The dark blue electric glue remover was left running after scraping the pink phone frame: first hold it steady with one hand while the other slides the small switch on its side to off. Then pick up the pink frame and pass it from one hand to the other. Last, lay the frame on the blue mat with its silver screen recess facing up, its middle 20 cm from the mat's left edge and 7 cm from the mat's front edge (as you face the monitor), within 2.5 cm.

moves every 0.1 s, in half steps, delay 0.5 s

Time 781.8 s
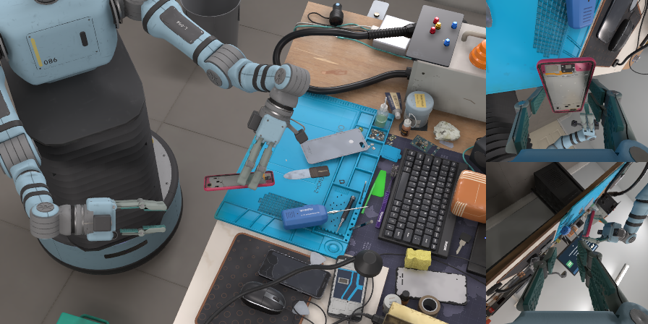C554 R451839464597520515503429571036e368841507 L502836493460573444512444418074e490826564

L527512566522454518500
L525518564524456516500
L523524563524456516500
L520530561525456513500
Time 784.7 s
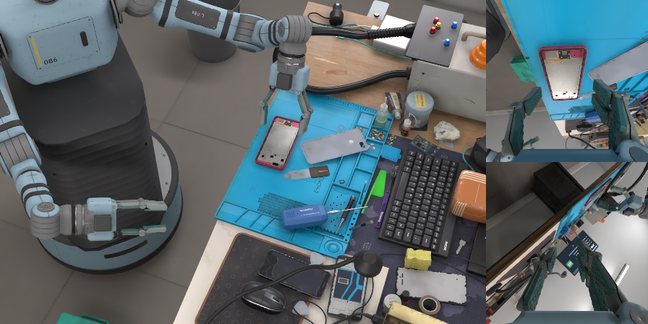C554 R451839464597520515503429571036e368841507 L521840532490585449594491466086e502831597

hold
hold
hold
hold
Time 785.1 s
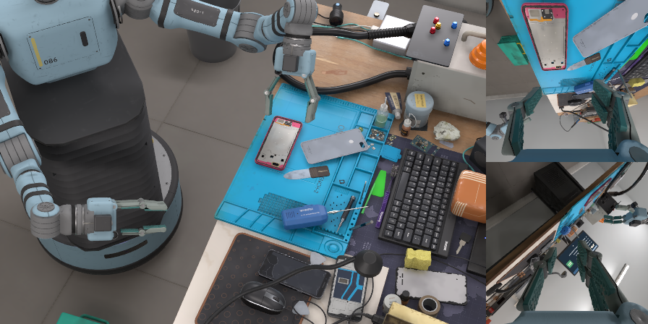C554 R451839464597520515503429571036e368841507 L523826526490577437594487470086e503827592

hold
hold
hold
hold
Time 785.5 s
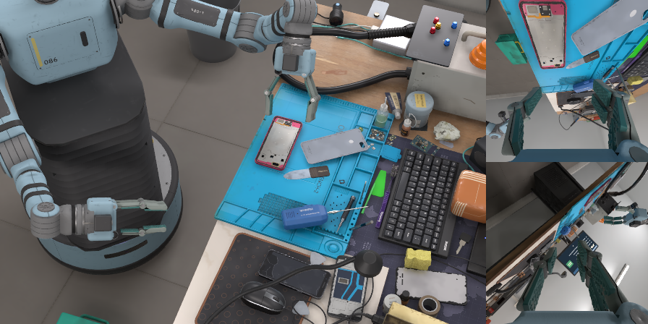C554 R451839464597520515503429571036e368841507 L523826526491576436594486470086e503827593

hold
hold
hold
hold
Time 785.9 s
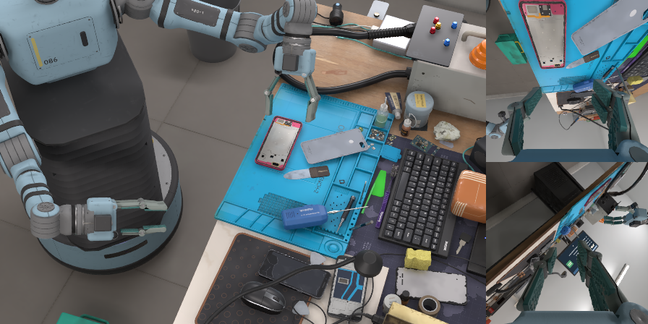C554 R451839464597520515503429571036e368841507 L523826526491576436594486470086e503827593

hold
hold
hold
hold
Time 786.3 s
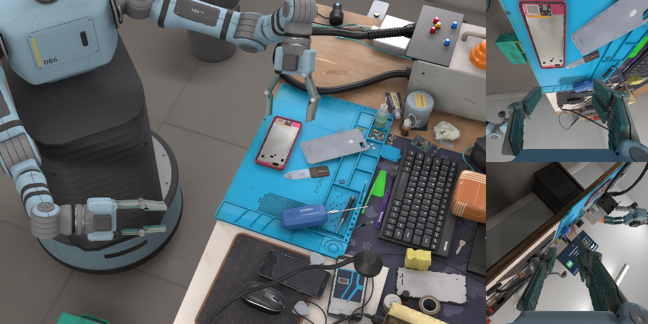C554 R451839464597520515503429571036e368841507 L523826526491576436594486470086e503827593

done
